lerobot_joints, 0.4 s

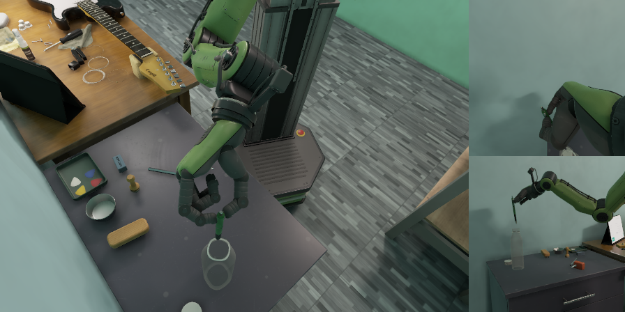R joints 24 37 103 -73 101, 637 -438 340, 81 9 -58, 15 -99 6, 1, tips 18 36 106, 18 59 108, 6 44 67, -10 41 60. Torso joints 708. Camera 782 -480 710, -55 19 -82, 25 97 6
{"j1.pos": 24.1, "j2.pos": 37.0, "j3.pos": 102.6, "j4.pos": -72.8, "j5.pos": 101.2, "grip.pos": 1, "thumb_x.pos": 17.9, "thumb_y.pos": 35.5, "thumb_z.pos": 106.0, "index_x.pos": 18.3, "index_y.pos": 58.8, "index_z.pos": 107.6, "middle_x.pos": 6.3, "middle_y.pos": 43.5, "middle_z.pos": 67.2, "ring_x.pos": -9.9, "ring_y.pos": 41.1, "ring_z.pos": 59.9, "t1.pos": 708.4}

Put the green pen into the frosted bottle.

{"j1.pos": 16.0, "j2.pos": 38.4, "j3.pos": 100.4, "j4.pos": -58.8, "j5.pos": 106.4, "grip.pos": 0, "thumb_x.pos": 18.2, "thumb_y.pos": 36.7, "thumb_z.pos": 104.7, "index_x.pos": 18.5, "index_y.pos": 56.7, "index_z.pos": 106.3, "middle_x.pos": 6.3, "middle_y.pos": 43.6, "middle_z.pos": 67.4, "ring_x.pos": -9.9, "ring_y.pos": 41.6, "ring_z.pos": 59.5, "t1.pos": 708.4}
